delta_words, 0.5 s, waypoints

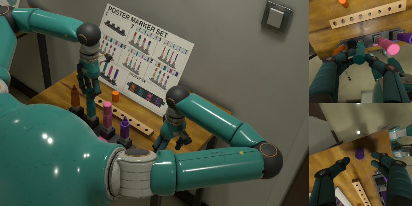R 120 997 861, -1 100 0, -80 0 -60, 50, tips 0 -34 146, 12 33 147, -12 33 146. L -156 902 1021, -3 100 2, 60 3 -80, 17, tips 0 17 145, 12 -18 146, -12 -17 146. Base. Camera 1069, 5 67 74, 100 -7 0

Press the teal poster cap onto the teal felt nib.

R right 0 close 1t500500500i500500500m500500500 L down 13 close 15t500476489i500521491m500521491 B500500500
